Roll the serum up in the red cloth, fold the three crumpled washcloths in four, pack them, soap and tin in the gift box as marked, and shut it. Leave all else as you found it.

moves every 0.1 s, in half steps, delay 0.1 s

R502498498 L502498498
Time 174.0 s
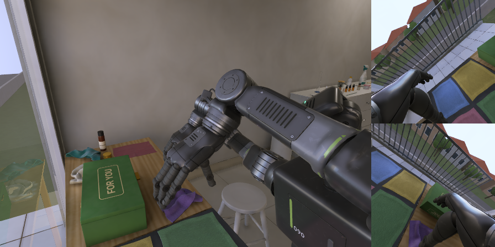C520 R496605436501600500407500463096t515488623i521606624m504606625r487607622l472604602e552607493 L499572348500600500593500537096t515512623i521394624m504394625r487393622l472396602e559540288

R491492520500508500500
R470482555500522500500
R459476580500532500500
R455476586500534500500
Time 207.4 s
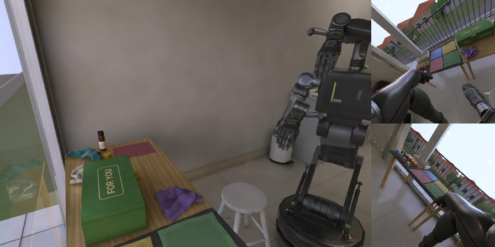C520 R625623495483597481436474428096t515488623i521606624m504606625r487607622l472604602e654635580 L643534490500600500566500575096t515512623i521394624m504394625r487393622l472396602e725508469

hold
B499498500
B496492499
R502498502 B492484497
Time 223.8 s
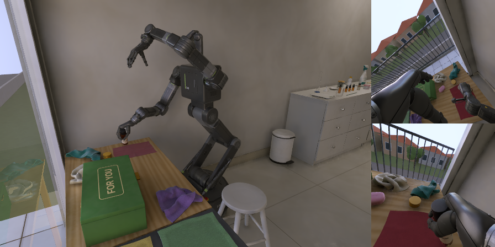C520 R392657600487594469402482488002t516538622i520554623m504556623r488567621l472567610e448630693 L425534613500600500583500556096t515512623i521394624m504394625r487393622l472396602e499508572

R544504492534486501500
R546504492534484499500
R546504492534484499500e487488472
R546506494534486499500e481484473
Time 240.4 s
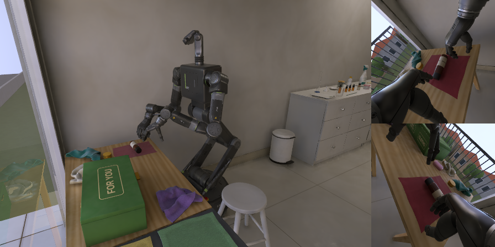C520 R425667629500600500448500415036t515522624i521572625m504572625r488573622l473575609e475639714 L446651585500600500598500480096t515512623i521394624m504394625r487393622l472396602e541629564

hold
hold
L498506504t500497501i500503501m500504500r500504500l500502501
L496514508t500494502m500502500r500506500l500504502
L494516510t500498501i500502501m500502500r500502500l500501501
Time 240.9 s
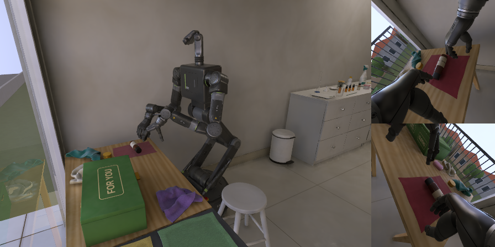C520 R425667629500600500448500415036t515522624i521572625m504572625r488573622l473575609e475639714 L446652585500600500598500480096t515511623i521396625m504396625r488395622l472397603e541629564

L494514508t500495501i500505501m500505500r500504500l500503502
R498500498 L496514508t500496500i500505500r500505500l500505503
L496516510t500492500i500505500m500507500r500508500l501507503
L494516510t500491500i500505499m500505500r500505500l500503501
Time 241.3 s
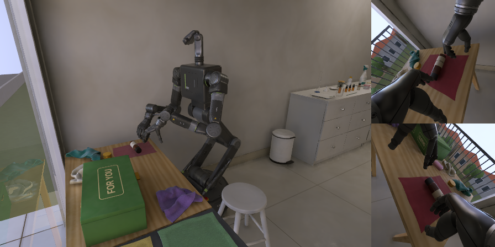C520 R425667629500600500448500415036t515522624i521572625m504572625r488573622l473575609e474639714 L445655587500600500598500480088t515506624i521405627m504401625r488401622l472402605e541630566

L494516508t500492500i500502498m500507500r500505500l500504502
L496516508r500505500l500506502
L496516510t500497498i500505498m500507500r500507500l500509503
L496516510i500508499
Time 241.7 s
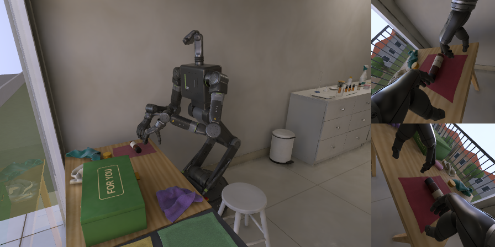C520 R425667629500600500448500415036t515522624i521572625m504572625r488573622l473575609e474639714 L444659589500600500598500480073t515496625i521408626m504408625r488408622l472408608e540631568

R500498498 L496516508t500494500i500506500m500507500r500507500l500506501
L496514508i500506500l500505500
L494514508t500493500i500506500m500507500r500507500l500504500
L494516508t500491500l500504500
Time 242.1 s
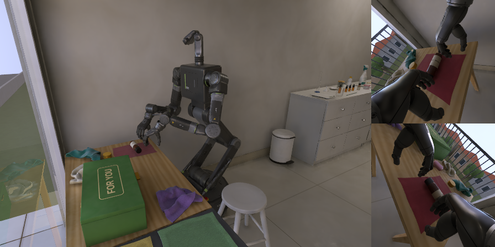C520 R425667628500600500448500415036t515522624i521572625m504572625r488573622l473575609e474639714 L443663591500600500598500480060t515491624i521417625m504415625r488416622l472417609e540632570

L496516508t500494500i500505500m500507500r500507500l500504500
R498498500 L496516510t500491500i500505500l500504500
R498500500 L496516508t500497500m500505500r500505500l500504500
R500512500 L498522506t500497500i500504500m500505500r500505500l500504500
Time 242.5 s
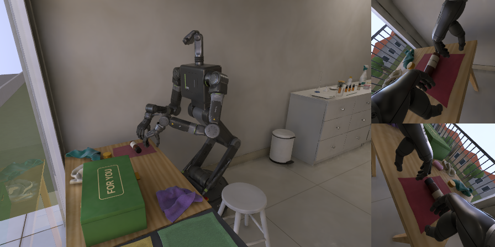C520 R424667628500600500448500415036t515522624i521572625m504572625r488573622l473575609e474639714 L442666593500600500598500480044t515482624i521423625m504422625r488423622l472421609e540633572

R500524500 L500528502t500498500i500504500m500505500
R500530498 L500530500t500493499m500501500
R500530498 L500528498t500499500i500501500m500502500
R502522500 L500520498t500496499i500502500m500502500
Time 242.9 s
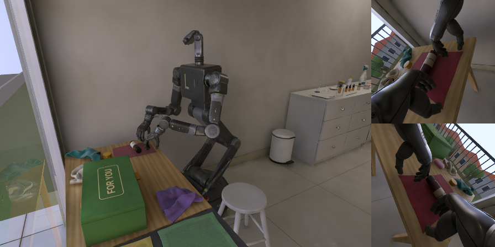C520 R424672628500600500448500415036t515522624i521572625m504572625r488573622l473575609e476639714 L441672594500600500598500480036t515478624i521428625m504426625r488427622l472425609e541634573

R502512500 L500512500t499502500i501500500m500501500
R500508500 L500508500
R500506500 L500508500i500499500
R500504500
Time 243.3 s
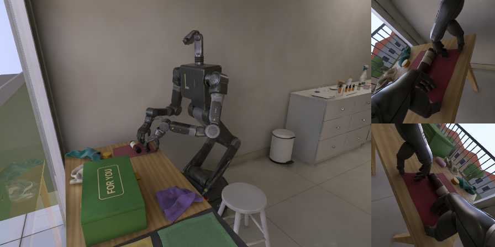C520 R424675628500600500448500415036t515521624i521572625m504572625r488573622l473575609e476639715 L441675594499600500598501480034t515477624i521428625m504428625r488427622l472425609e541634574

L502506498t500502501
hold
Li500499501
Rt500502500i500497500m500497500r500497500l500498500 Lt500499500i500501500m500502500r500503500l500502500
R500502500t500506499i500496499m500498499r500494500l500493500 Lt500497500m500501500r500506500l500506500
Rt501515497i500492498m500496499r500494500 L502504498t501487497i500506498m500504499
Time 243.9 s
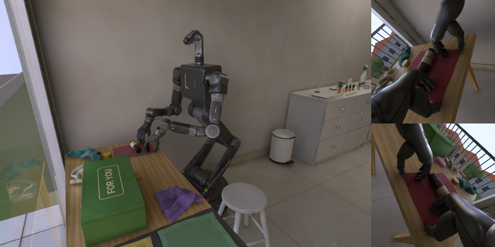C520 R424675628500600500448500415034t515522624i521572626m504571625r488571622l473574609e476639715 L441675594500600500598500480034t515477624i521428625m504428625r488428622l472426609e541634573

Rt502525493i499487497m500494498r500495500l500495500 Lt502476493i500511497m500506498
R498500500t502524492i499488497m500493498l500497500 Lt503471490i500515497m500508498r500502500l501502500
Rt502519492i500489497m500493498r500497500l500497500 Lt502479492i500512497m500507498r500502500l500503500
Rt501509497m500495499r500496500l500496500 Lt501489496i500508498m500507499r500504500l500504500
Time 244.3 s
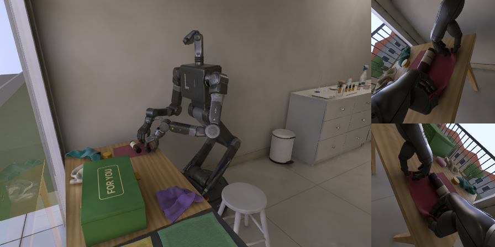C520 R424675628500600500448500415001t517546618i520559623m504564623r488566622l473568609e476639715 L441675594500600500598500480001t517453617i521440623m504435623r488433622l472431609e541634573

Rt501505499i500494499r500496500l500496500 Lt501494498i499507498r500505500l500505500
Rm500497501r500496500l500496500 Lt500495499m500504500l500504500
Rt500506498i499491498m500497500r500496500l500496500 Lt501493498i499509498m500504500r500504500l500504500
Rm500497500 Li500510498l500503500
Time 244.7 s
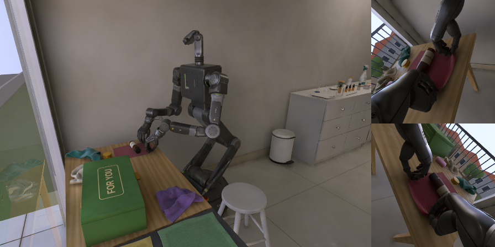C520 R424675628500600500448500415000t517547618i521559624m504560623r488561622l473563609e476639715 L441675594500600500598500480000t517452618i520439623m504439623r488438622l472436609e541634573

Rt501509497i500490497m500496499r500497500l500497500 Lt501491497i500512497m500504500r500503500l500503500
Rt501510496i500489496 Lt501489495i500513496m500504499r500503500l500503500
Rt501512495i500488496m500496499r500498500l500498500 Lt501488495m500504499r500503500l500503500
Rt502513494i499486495m500496499r500498500l500498500 Lt501487494i499514495m500504499r500503500l500503500
Rt502514494m500496499 Lt501486494i499515495
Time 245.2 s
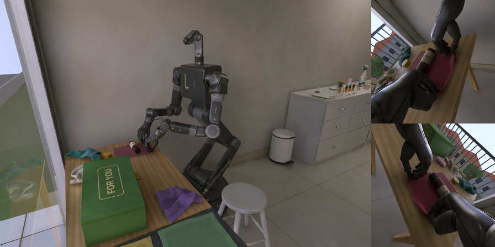C520 R424675628500600500448500415000t517548619i521559625m504556623r488556622l473558609e476639715 L441675594499600500598501480000t517451619i520440625m504444623r488444622l472442609e541634573

Rt502514493i499485495m500495499r500498500l500498500 Lt501486493m500504499r500502500
Rt502515493r500498500 Lt502485492i500516494m500505498l501501500
Ri499484494l500498500 Lt502484492i500517494r500502500l501502500
Rt502516492i498484494m501495498r500498500l500498500
Ri498483494
Rr500498500 Li498517494m501504499r500501500l500501500
R500494498t502517492m500495498l500499500 L500498500t501483492r500501500
R498488498m500494498 L500492500l500501500
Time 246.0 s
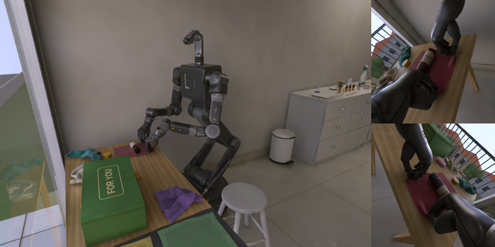C520 R424675628500600500448500415000t517548620i523558625m505555624r488553622l473555609e476639715 L441675594499600500598501481000t517451620i522440625m504447623r488446622l473444609e541634573

R498484498t502518491i497483493r500499500l500499500 L498488500i498518493m500504498r500501500l500501500
R498484498i497482493l500499500 L498484498t501482491i498519493m500505498r500502500l500502500
R498484498m500494497r500499500l500499500 L498484498
R498486498 L498484498
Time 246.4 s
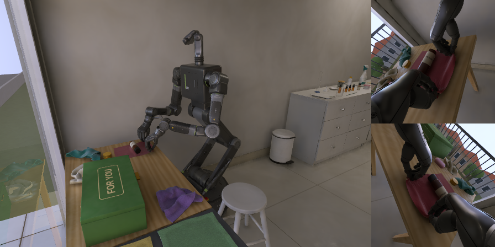C520 R424672628500600500448500415000t516548620i521559626m504554624r488552622l473554609e475639714 L441672594500600500598500480000t517451621i521440626m504447624r488448622l473446609e540633573

R498490500l500499500 Lt502481490i499520492m501506498r500501500
Ri499481492m501494497 Ll500501500
Lm501506497
Li499521492r500501500
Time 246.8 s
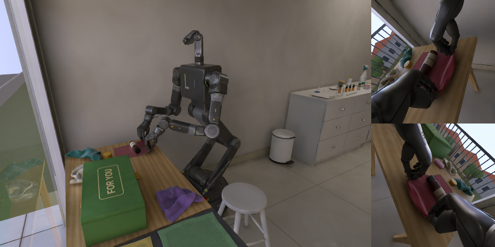C520 R424671628500600500448500415000t516548620i522558626m504554624r488551622l473553609e474639714 L441671593500600500598500480000t517451621i520440626m504447625r488449622l473447609e540633573

hold
L500498500
R500500498 Lm500507497
R498502498 L500496500
hold
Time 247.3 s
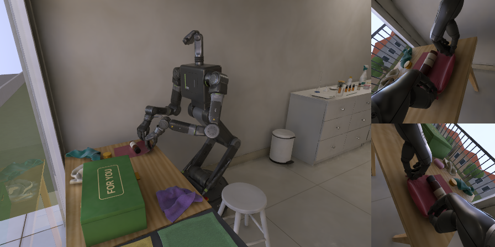C520 R423671628500600500448500415000t517548620i523558626m504554624r488551622l473553609e474639714 L441671593500600500598500480000t516451621i519440626m503447625r488450622l473448609e540633573

Lt503480490l500501500
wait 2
R492486494 L492488498
R484474491 L484476495t503480489i501522491r500501500
R479468487 L482468493
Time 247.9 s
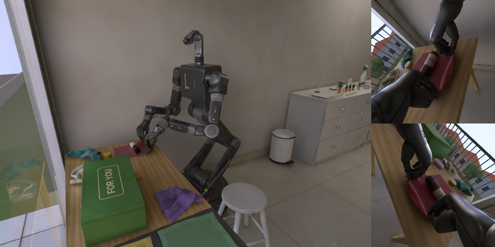C520 R422668627500600500448500415000t517548620i523558626m504554624r488551622l473553609e472639712 L439668593500600500598500480000t516450621i519439627m503447625r488450622l472449609e538633572

R479470487 L482470495
R480476489 L480474495
R480482491 L482482491
R480484489 L482486489
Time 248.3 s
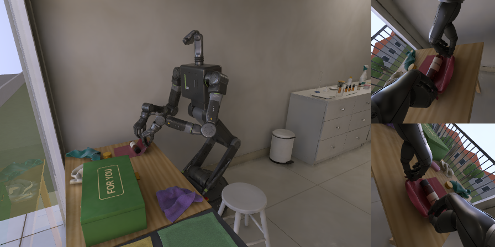C520 R417664625500600500448500415000t517548620i524558626m504554624r488551622l473553609e467638709 L435663592500600500598500480000t517450621i521440627m504449624r488451622l472449609e533631571

R480484489 L480486489
R478486489 L480486489
R478488489 L480486491
R473490487 L476492489
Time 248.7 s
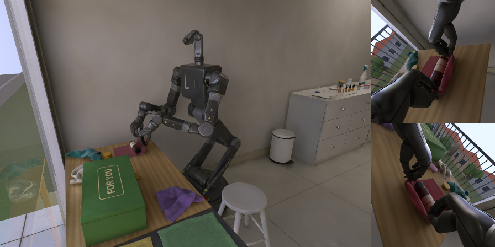C520 R412661622500600500448500415000t517548620i524558626m504554624r488551622l473553609e463637705 L431660589500600500598500480000t517450621i521440627m504449624r488451622l472449609e529629570

R469496487 L473496487
R467500485 L471498483
R469500485 L469500485e474482489
R469502485 L469502485e473476479
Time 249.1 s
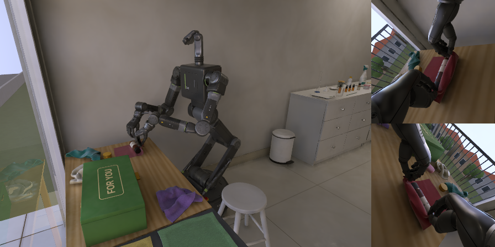C520 R406661619500600500448500415000t517548620i524558626m504554624r488551622l473553609e458635702 L424660586500600500598500480000t517450621i521440627m504449624r488451622l472449609e523626569

R469504485 L471504485e473480485
R469504483 L471506485
R469504485 L471506487
R471506487 L473506485
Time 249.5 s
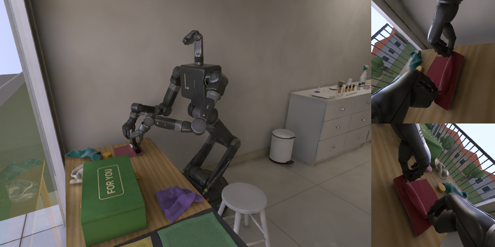C520 R399662616500600501448500415000t517548620i524558626m504554624r488551622l473553609e454634697 L418662583500600500598500480000t517450621i521440627m504449624r488451622l472449609e517623568

R475508487 L475508487
R477508487 L476508489
R478508489 L480508489
R486504495 L488504492
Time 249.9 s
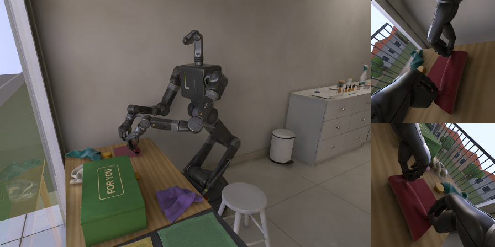C520 R393664613500600500448500415000t517548620i524558626m504554624r488551622l473553609e451632694 L412664580500600500598500480000t517450621i521440627m504449624r488451622l472449609e513621569

R496500498
L502498500
hold
L502498500
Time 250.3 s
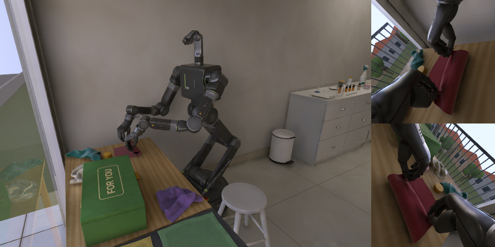C520 R392665613500600500448500415000t517548620i524558626m504554624r488551622l473553609e451632694 L411664580500600500598500480000t517450621i521440627m504449624r488451622l472449609e512620569

hold
hold
R502496502
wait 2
R502498500
hold
Rt501516492i496484493 Lt501483491i499520492r500499500
R500498498t500505498i497490496m500498499r500503500l499503500 L500498500t500495497i500514495m501500499r500496500l500497500
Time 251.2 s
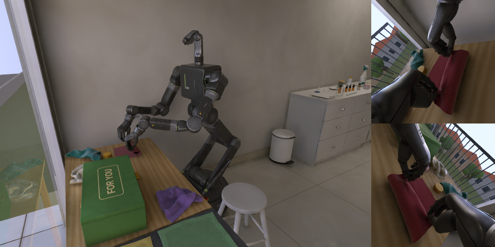C520 R392665613500600500448500415000t517548620i523558626m504554624r488551622l473553609e451632694 L411664580500600500598500480000t517450621i521440627m504449624r488451622l472449609e512620569

R498498498t499491503i498499499m500504501r500508500l499508500 L498498498t499510502i500504498m501494501r500490500l499491500
R498498498t499485504i500501499m500506501l499508500 L496498498t498516503i500500499m500492501r500490500l500492500
R498500498t499481504i499503499m500509501r500508500l499508500 L496500498t498517504i499500499m500492502l500493500
R498500498t499486502i500505500r500506500l500506500 Lt499515502i500495500m500493500r500494500l500493500
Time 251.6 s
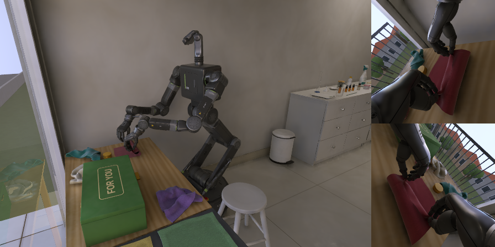C520 R391665612500600500448500415008t515536624i521559625m504559625r488559622l472561609e450631693 L410665580500600500598500480007t515463624i521441625m504441625r488441622l472440609e511620569

R496500500t500493501i500505501r500505500l501505500 L498498500t500507501i500496500l500494500
R496498500t500497500i500505500m500503500r500505500l501505500 L496498498t500505500i500494500m500495500r500494500l500493500
R496492500t500497500i500505500m500504500r500505500l500505500 L496494496i500496500
R498484500t500497500i500504500m500504500r500504500l500504500 L498484496t500504500i500495500m500495500r500495500l500495500
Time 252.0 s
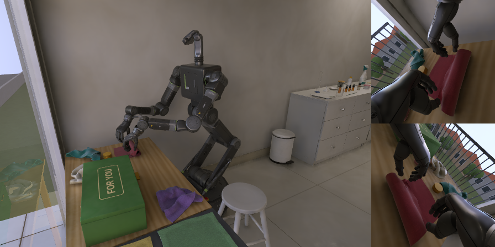C520 R390665612500600500448500415022t515528624i521565625m504565625r488566622l473568609e449631693 L409665579500600500598500480021t515471625i521435625m504436625r488435622l472433609e510619569

R498476500t500496500i500504500m500504500r500504500l500504500 L500474496i500496500m500496500r500496500
R496472500t500496500i500504500m500504500r500504500l500504500 L500472494t500504500i500495500m500495500r500495500l500495500
R500472500t500496500i500504500m500505500r500504500l500504500 L506472492t500504500
R508470502t500496500i500504500r500504500l500504500 L516470489t500505500i500496500m500496500r500496500l500496500
